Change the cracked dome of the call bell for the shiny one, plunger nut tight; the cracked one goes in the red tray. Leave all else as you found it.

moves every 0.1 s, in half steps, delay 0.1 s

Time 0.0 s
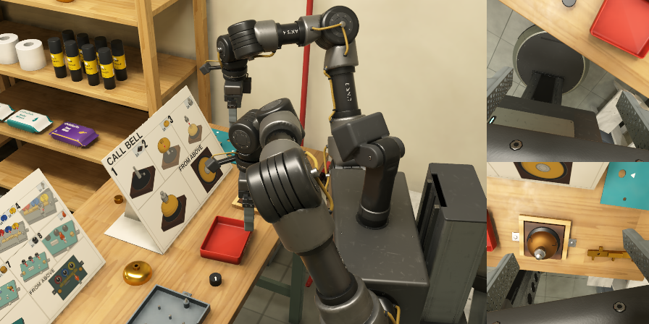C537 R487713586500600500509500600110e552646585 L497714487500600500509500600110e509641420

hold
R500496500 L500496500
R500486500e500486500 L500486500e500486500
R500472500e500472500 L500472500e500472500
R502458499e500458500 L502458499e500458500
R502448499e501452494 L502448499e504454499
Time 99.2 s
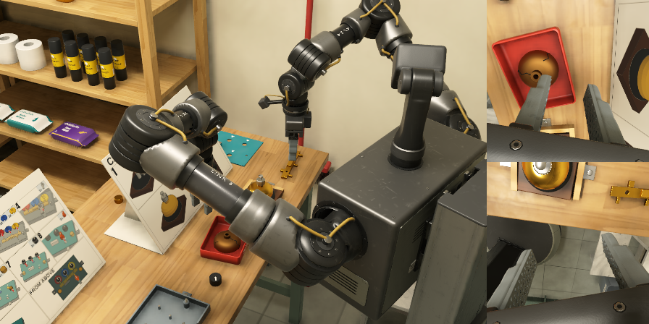C537 R527728566499600500507500600070e579640594 L466738518500600500427500568036e446647464

hold
hold
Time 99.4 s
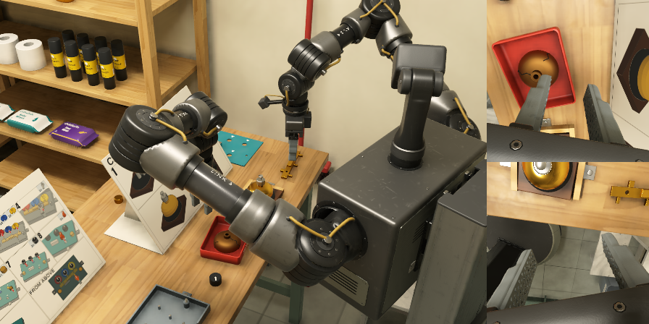C537 R527728566499600500507500600070e579640594 L466738518500600500427500568036e446647464

done
